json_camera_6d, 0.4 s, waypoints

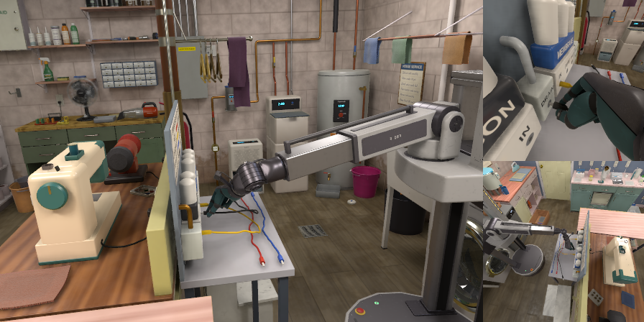R -109 172 1191, -55 82 16, -15 -28 95, 0, tips 14 38 122, 16 61 122, 7 32 72, -8 29 65, -17 31 57. Base. Camera 591, -4 -95 -30
{"arm": {"position": [-0.109, 0.172, 1.191], "rotation": [-0.824, -0.496, -0.275, -0.147, -0.283, 0.948], "gripper": 0.000, "thumb": [0.014, 0.038, 0.122], "index": [0.016, 0.061, 0.122], "middle": [0.007, 0.032, 0.072], "ring": [-0.008, 0.029, 0.065], "little": [-0.017, 0.031, 0.057]}, "base": [0.000, 0.000, 0.000]}

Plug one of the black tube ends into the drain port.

{"arm": {"position": [-0.111, 0.173, 1.191], "rotation": [-0.822, -0.494, -0.283, -0.155, -0.283, 0.946], "gripper": 0.000, "thumb": [0.018, 0.054, 0.115], "index": [0.018, 0.049, 0.119], "middle": [0.007, 0.032, 0.070], "ring": [-0.009, 0.029, 0.063], "little": [-0.016, 0.031, 0.058]}, "base": [0.000, 0.000, 0.000]}
